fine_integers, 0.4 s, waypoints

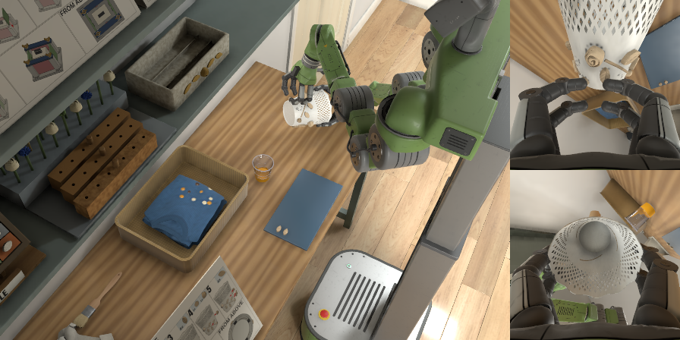R 437 -247 161, 57 81 13, -53 49 -69, 112, tips 18 -64 147, 18 64 147, -18 64 147, -18 -62 147. L 510 -167 230, 20 27 -94, -81 58 0, 19, tips 18 17 129, 18 -18 130, -18 -18 130, -18 18 130. Base. Camera -22 1138 1606, 28 -55 -78, -87 -49 3
43677,-24684,16060,-10953,9338,1521,11203,1848,-6443,14698,1842,6361,14693,-1842,6363,14696,-1842,-6220,14709,50972,-16744,22996,-12913,25150,2236,1938,1846,1709,12945,1842,-1829,13029,-1842,-1774,13033,-1842,1768,13016,0,0,0

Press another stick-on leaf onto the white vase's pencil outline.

43699,-24612,16177,-10896,9254,1529,9700,1778,-3855,14997,2042,2058,14795,-1642,2067,14794,-1642,-2620,14808,49928,-16302,23095,-12917,25123,2244,2141,1848,1884,13047,1842,-1841,13022,-1842,-1785,13026,-1842,1702,13008,-4,-1,1
